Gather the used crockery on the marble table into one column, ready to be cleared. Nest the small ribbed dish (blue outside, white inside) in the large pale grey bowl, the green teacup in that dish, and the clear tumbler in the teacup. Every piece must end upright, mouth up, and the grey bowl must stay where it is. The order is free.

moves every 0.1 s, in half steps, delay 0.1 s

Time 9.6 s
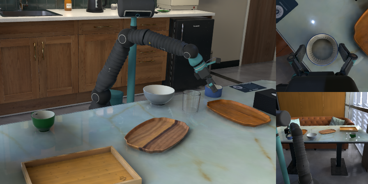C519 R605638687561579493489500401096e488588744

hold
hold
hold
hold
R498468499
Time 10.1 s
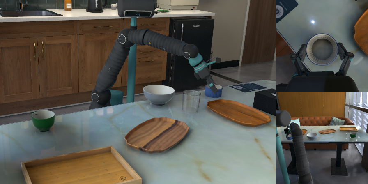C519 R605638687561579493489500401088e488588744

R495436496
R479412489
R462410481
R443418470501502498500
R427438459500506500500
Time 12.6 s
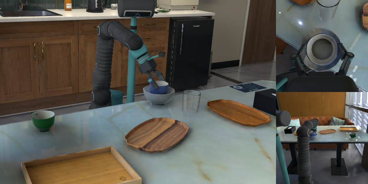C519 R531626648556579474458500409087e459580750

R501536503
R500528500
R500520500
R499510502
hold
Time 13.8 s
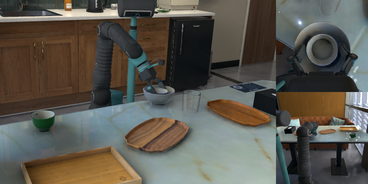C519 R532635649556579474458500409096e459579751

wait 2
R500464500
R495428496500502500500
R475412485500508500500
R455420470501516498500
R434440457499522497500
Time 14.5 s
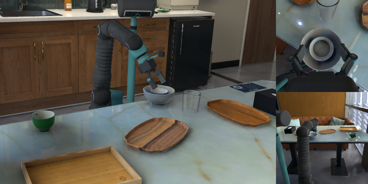C519 R530622647555579473456500410096e458579751

R419462447499524497500
R410478442499526497500
R408488440498528499500
R408496440498528499500
R407500439498528499500
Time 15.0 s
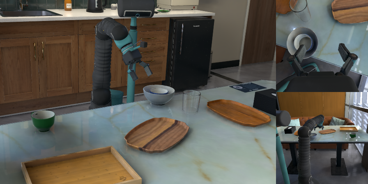C519 R508612633549577460437500422096e456580749

R406500441496528499500
R406500441496526499500
R407500439498526499500
R407502439497526501500
R408500442497526501500
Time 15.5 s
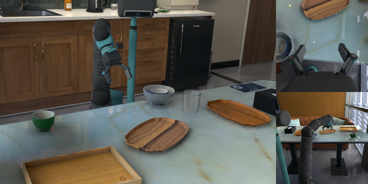C519 R483612617539576448420501440096e453581743

R408500442496526499500
R408500440496524499500
R407500439497524501500
R407500439497524501500
R408500442496522499500
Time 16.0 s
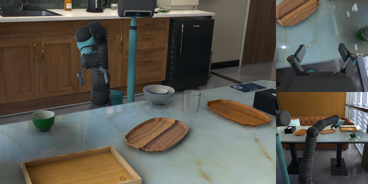C519 R458612601527575439409500460096e448584731

R408502442496520499500
R408502440497520501500
R409504438497520501500
R409508438496520501500
R412518435496520499500
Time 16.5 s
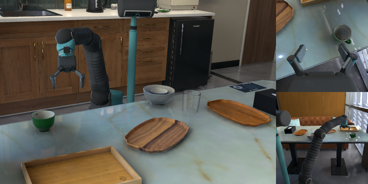C519 R433612585515574434403500477096e441592715

R422524436496518499500
R441536442497512501500
R467538455497508501500
R486526474
R494508492
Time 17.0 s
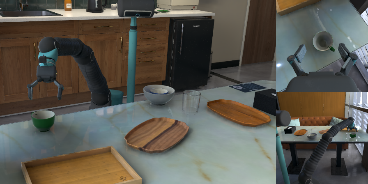C519 R415620570507573432400500490096e434605699

hold
hold
R506522487
R508544475
R508554469
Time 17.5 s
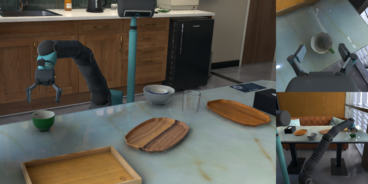C519 R415622568506572431400500491096e434606698

R505544474
R503538478
R501528484
R501516490
hold
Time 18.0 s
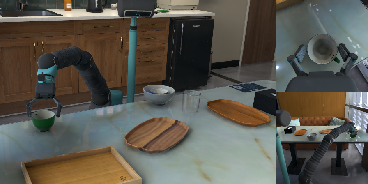C519 R416634561506572431400500491096e434611693

hold
R500500500500500500475
hold
hold
hold
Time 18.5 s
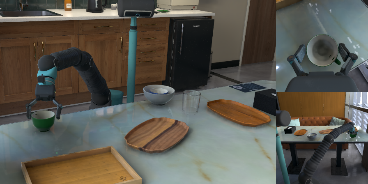C519 R416635560506572431400500491094e434611693

hold
hold
hold
hold
R501470503
R505438504
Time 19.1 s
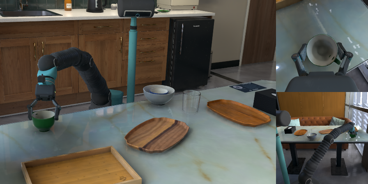C519 R416634560506572431400500491084e434611693

R516414514498498499500
R532412524500496500500
R550416538500492500500
R566438550500490500500
R575456559498490499500
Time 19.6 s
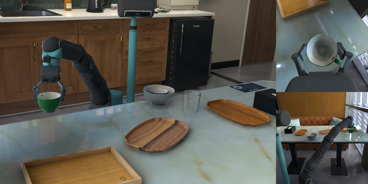C519 R423615565508572431401500488084e435611692

R582472564500490500500
R584486564502488501500
R586494565502488501500
R586496565500486500500
R585498567500486500500
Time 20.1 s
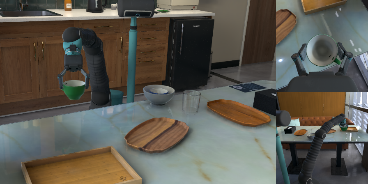C519 R445608582515572432402500478084e445593714

R583500566502486501500
R584498564503484499500
R586498565501484498500
R586498565500484500500
R586498565502484501500
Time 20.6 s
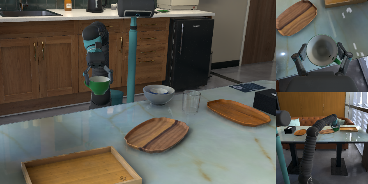C519 R468608599524571434406500465084e452584733

R584500564503482499500
R585500567501482498500
R586500565500482500500
R584498564502480501500
R584498564502480501500
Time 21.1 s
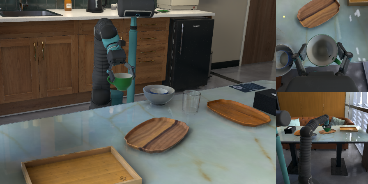C519 R491608617534571439413499451084e455580747

R585498567500480500500
R586500565501480498500
R584502564501478498500
R584506564502478501500
R582510564502478501500
